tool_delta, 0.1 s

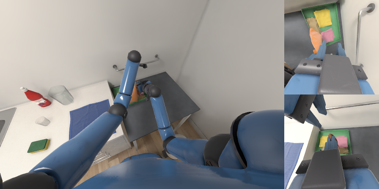R -31 535 530, -48 44 76, 84 -1 54, 2. L -94 495 576, -23 90 37, 3 -37 93, 36. Base. Head -10 52. Camera 1630, 0 79 61, 100 0 0

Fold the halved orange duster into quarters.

R502504498500500497499 L506499496500500507500 B500500500
